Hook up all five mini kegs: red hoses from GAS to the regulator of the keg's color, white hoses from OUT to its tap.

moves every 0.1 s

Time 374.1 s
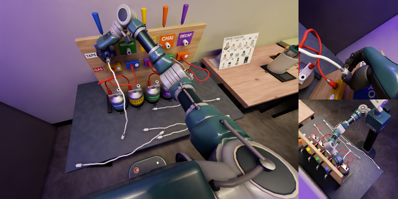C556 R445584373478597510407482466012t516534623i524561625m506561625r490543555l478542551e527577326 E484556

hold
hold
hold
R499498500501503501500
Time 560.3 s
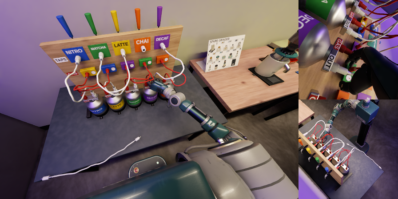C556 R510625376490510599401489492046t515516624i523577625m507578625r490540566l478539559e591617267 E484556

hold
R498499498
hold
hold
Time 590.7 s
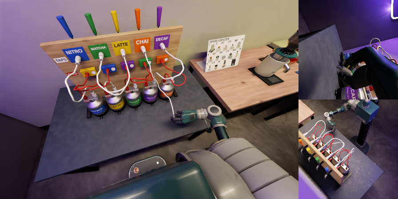C556 R543653319438567541423458452011t515535624i524561625m506561625r490543556l478542551e586623234 E484556

R527485540511518505500
R524490541512520505500
R521494542514520504500
R516498544515521503500
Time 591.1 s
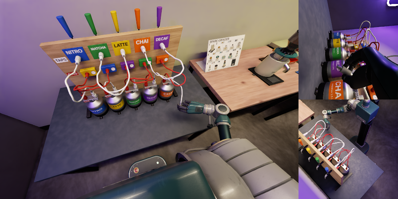C556 R555647338449552568415459468011t515535624i524561625m506561625r490543556l478542551e580627238 E484556

R511501547516521502500
R504501546516518501500e475514519
R497498543516515499500e476512520
R491491539515512497500e476509520
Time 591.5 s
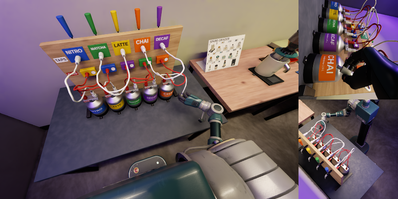C556 R559646359469533589409463482011t515535624i524561625m506561625r490543556l478542551e569633246 E484556

R485483535515510494500e479507519
R482474531515505490500
R481467528515500486500
R482465524513497484500
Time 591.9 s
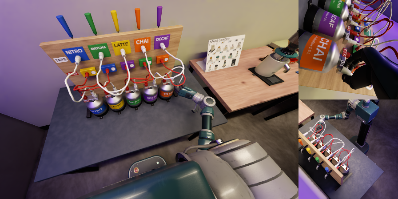C556 R553635374480515597404479483011t515535624i524561625m506561625r490543556l478542551e564634254 E484556

R483467520509495484500
R484471516506494488500
R486476513503495492500
R489484512501497495500
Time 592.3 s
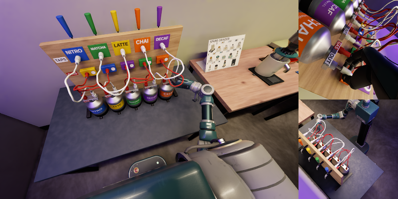C556 R546623382475510596403499475011t515535624i524561625m506561625r490543556l478542551e568631264 E484556

R492493511501499497500
R494500507
hold
hold
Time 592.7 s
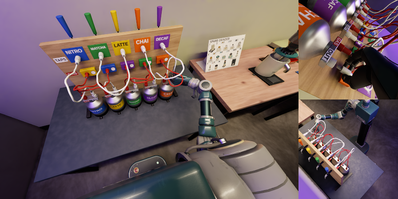C556 R544622385474510596403502474011t515535624i524561625m506561625r490543556l478542551e568630268 E484556

Rt501528487
hold
hold
hold
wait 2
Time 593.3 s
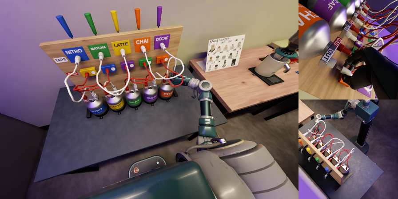C556 R544622385474510596403502474011t515534624i524561625m506560625r490543556l478542551e568630268 E484556

R499502497503500500500
R499504497505500500500
R499505498504500500500
R499505499
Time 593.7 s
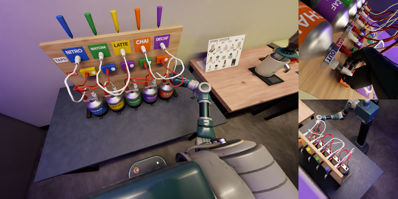C556 R543624385474505596403503474011t515534624i524561625m506560625r490543556l478542551e566631267 E484556

R499506499
R499506498
hold
hold
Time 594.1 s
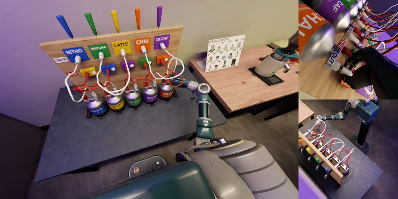C556 R543625385474504597403503474011t514534624i524561625m505560625r490543556l478542551e566632267 E484556

hold
R500505499
R500507499
R500507498
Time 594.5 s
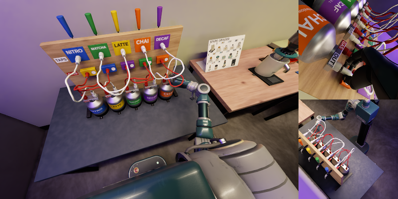C556 R543626385474504597403503474011t514534624i524561625m505561625r490543556l478542551e565632267 E484556

hold
hold
hold
R500501498t501516495i498492497m500492497
R499499498500500500500t501500500i500499500m500499500
